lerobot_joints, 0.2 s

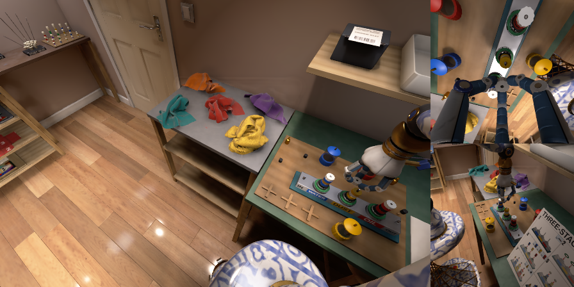R joints 21 13 18 106 -4 62 -172, 467 -36 168, -1 0 -100, -99 16 1, 20, tips 0 -18 146, 16 9 145, -16 9 146. Torso joints 464. Base. Camera 4 192 682, 53 34 -78, 54 -84 0
{"j1.pos": 21.1, "j2.pos": 13.3, "j3.pos": 18.4, "j4.pos": 106.2, "j5.pos": -4.4, "j6.pos": 61.9, "j7.pos": -172.0, "grip.pos": 14, "thumb_x.pos": 0.0, "thumb_y.pos": -18.2, "thumb_z.pos": 145.7, "index_x.pos": 15.6, "index_y.pos": 8.5, "index_z.pos": 145.5, "middle_x.pos": -16.4, "middle_y.pos": 9.0, "middle_z.pos": 145.7, "t1.pos": 463.6, "forward.pos": 0.0, "left.pos": 0.0, "turn_left.pos": 0.0}

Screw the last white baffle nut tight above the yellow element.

{"j1.pos": 41.5, "j2.pos": 16.0, "j3.pos": 41.6, "j4.pos": 105.9, "j5.pos": -11.3, "j6.pos": 62.7, "j7.pos": -171.7, "grip.pos": 4, "thumb_x.pos": 0.0, "thumb_y.pos": -9.7, "thumb_z.pos": 142.2, "index_x.pos": 3.2, "index_y.pos": 2.7, "index_z.pos": 139.7, "middle_x.pos": -4.2, "middle_y.pos": 1.9, "middle_z.pos": 139.5, "t1.pos": 462.9, "forward.pos": 0.1, "left.pos": 0.0, "turn_left.pos": 0.0}
